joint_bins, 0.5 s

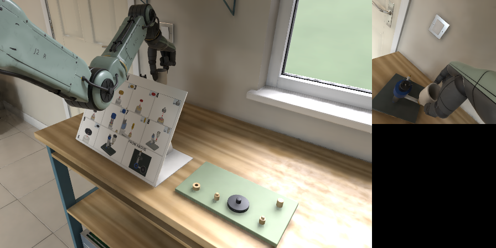R joints -29 44 74 -7 -80 11, 751 358 219, 3 1 -100, 96 28 3, 35, tips 19 18 149, 20 91 150, 8 54 84, -13 50 75. Torso joints 692. Camera 85 -442 565, 62 61 -49, 71 -71 2

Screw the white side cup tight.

128 128 128 128 128 128 37 110 139 128 146 117 127 128 128 128 128 128 128 128
